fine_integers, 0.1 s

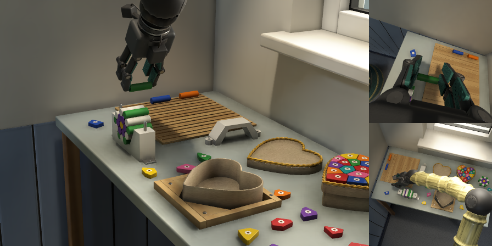R 793 -40 929, 24 53 -82, 92 -39 2, 50. Camera -123 -899 1295, 73 58 -35, 63 -78 1
79270,-4032,92895,-22605,-15174,-7398,4963

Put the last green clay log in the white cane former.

75134,-5689,92744,-22589,-15202,-7283,4846
